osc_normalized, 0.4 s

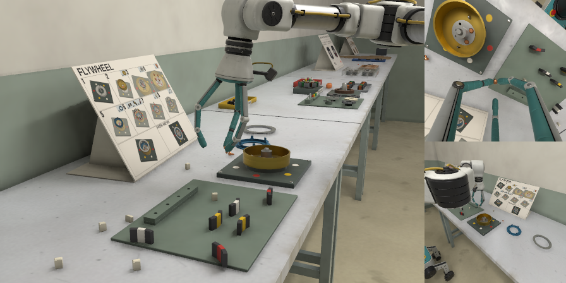R 572 -284 89, 11 9 -99, 0 100 9, 34, tips 0 -12 200, 11 6 200, -40 23 200. Base. Camera 207 598 356, 39 -88 -26, -91 -41 0

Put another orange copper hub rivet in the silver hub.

[-0.241, -0.491, 0.003, -0.003, 0.006, 0.000, 0.66, 0.000, 0.000, 0.000, 0.000, 0.000, 0.000, 0.000, 0.000, 0.000, 0.000, 0.000, 0.000]
